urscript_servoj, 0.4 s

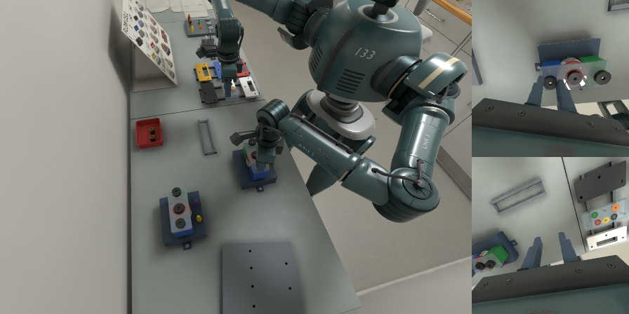R joints 107 62 -102 130 -82 87 95, 345 -228 157, 0 0 -100, -48 -88 0, 32. L joints 87 27 -89 106 87 -90 -141, 411 63 110, 0 0 -100, -64 -77 0, 24. Torso joints 408. Base. Camera 713 321 711, -35 -44 -83, -82 56 4
servoj([1.8620, 1.0896, -1.7754, 2.2622, -1.4340, 1.5240, 1.6546]) # right
rq_move(181) # right
servoj([1.5140, 0.4793, -1.5505, 1.8552, 1.5242, -1.5756, -2.4597]) # left
rq_move(199) # left
set_torso([0.408])
set_base([0.000, 0.000, 0.0000])

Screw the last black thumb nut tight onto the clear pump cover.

servoj([1.5136, 0.4781, -1.5497, 1.8537, 1.5247, -1.5770, -2.4991]) # left
rq_move(176) # left
set_base([0.000, 0.000, -0.0006])
